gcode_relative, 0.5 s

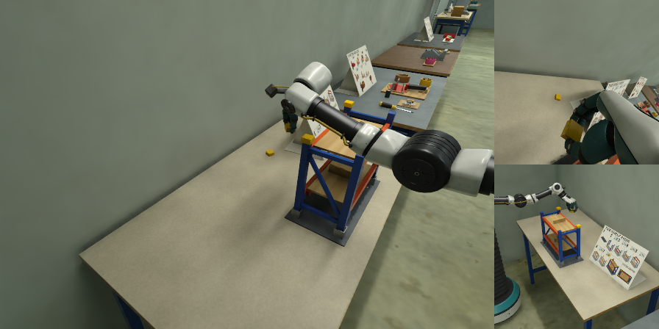R 628 -588 290, 2 -12 -99, 47 -88 11, 23, tips 15 28 124, 23 67 125, 7 66 125, -10 42 56, -22 42 51. Base. Camera 478 217 679, 29 -78 -56, -94 -35 0

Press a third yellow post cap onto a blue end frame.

G91 G1 X-94.0 Y-88.1 Z40.3 A-1.9 B0.7 C-14.1 S8.6
M100 (thumb) -1.3 0.4 0.6
M100 (ring) 0.4 1.1 -0.7
